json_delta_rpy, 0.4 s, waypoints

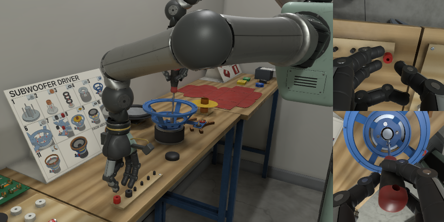R 503 23 1115, -4 5 -100, -74 -67 0, 29, tips 0 -20 144, 23 -1 141, 0 26 146, -23 3 143. L 431 465 922, -1 0 -100, 1 100 0, 18, tips 0 18 145, 23 -15 147, 0 -17 146, -23 20 108. Base. Camera -15 1076 1380, 43 -84 -32, -88 -47 3

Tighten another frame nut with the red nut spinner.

{"right": {"position": {"x": -2.0, "y": 1.3, "z": 0.4}, "rotation": {"roll": 0.2, "pitch": -0.1, "yaw": 52.0}, "grip": 0.11, "thumb": {"thumb_x": 0.0, "thumb_y": 5.9, "thumb_z": -1.7}, "index": {"index_x": 0.0, "index_y": -1.4, "index_z": -0.7}, "middle": {"middle_x": 0.0, "middle_y": -7.5, "middle_z": -1.7}, "ring": {"ring_x": -1.0, "ring_y": -1.1, "ring_z": -1.0}}, "left": {"position": {"x": 0.0, "y": -0.6, "z": -0.1}, "rotation": {"roll": 0.1, "pitch": -0.1, "yaw": -0.2}, "thumb": {"thumb_x": 0.0, "thumb_y": 0.1, "thumb_z": -0.1}, "index": {"index_x": 0.0, "index_y": 0.3, "index_z": -0.1}, "middle": {"middle_x": 0.0, "middle_y": -0.1, "middle_z": 0.0}, "ring": {"ring_x": 0.0, "ring_y": -0.2, "ring_z": -0.2}}, "base": {"forward": 0.2, "left": -0.7, "turn_left": 0.0}}
